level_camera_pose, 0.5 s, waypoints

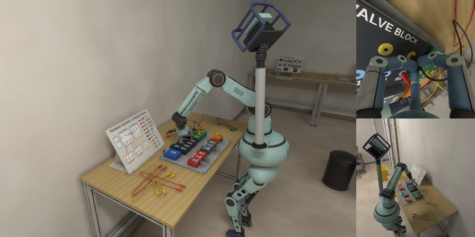R 44 771 1471, 16 81 56, 36 -58 73, 6, tips 0 -6 127, 12 5 133, -13 6 133. Base. Camera 1661, 0 39 92, 100 0 0
R511693618516581556536442573006t500500500i500500500m500500500 B500500500

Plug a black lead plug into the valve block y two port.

R511693618512591539539459583021t500489504i504504500m496503500
